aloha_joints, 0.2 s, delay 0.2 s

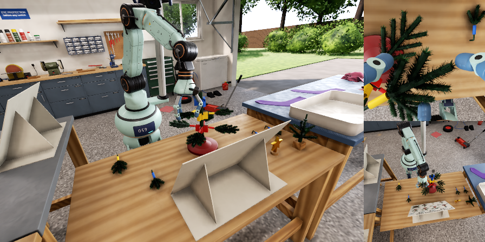R joints -17 14 100 -12 56 145, 452 108 256, 6 -11 -99, -52 -85 7, 79, tips 0 -48 146, 41 24 146, -41 24 146. Torso joints 212. Base. Camera 1039 -180 537, -82 38 -43, 45 89 -8
[-0.303, 0.240, 1.746, -0.218, 0.975, 2.537, 0.56, 0.000, -0.048, 0.146, 0.041, 0.024, 0.146, -0.041, 0.024, 0.146, 0.212, 0.000, 0.000, 0.000]

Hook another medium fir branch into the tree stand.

[-0.321, 0.239, 1.754, -0.218, 0.971, 2.556, 0.45, 0.000, -0.041, 0.145, 0.031, 0.019, 0.145, -0.030, 0.019, 0.144, 0.212, 0.000, 0.000, 0.000]
